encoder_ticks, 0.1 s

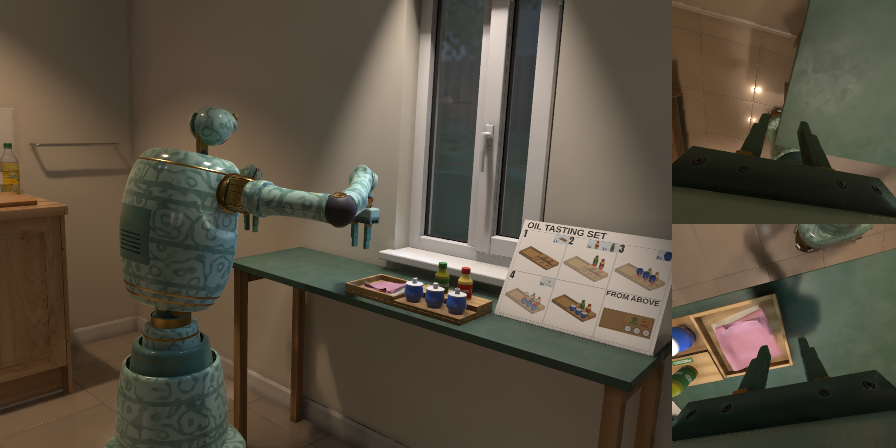R joints 86 78 -61 112 137 -128 -100, 446 -409 929, -1 0 -100, 0 100 0, 40. L joints 91 45 -74 116 129 -126 113, 472 186 890, 0 0 -100, 0 -100 0, 40. Torso joints 215. Base. Camera -967 -1615 1314, 72 67 -17, 69 -73 3
3028,2933,1349,3328,3604,593,907,40,3086,2555,1211,3363,3515,620,3338,40,215,0,0,2048

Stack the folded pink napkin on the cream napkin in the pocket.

done
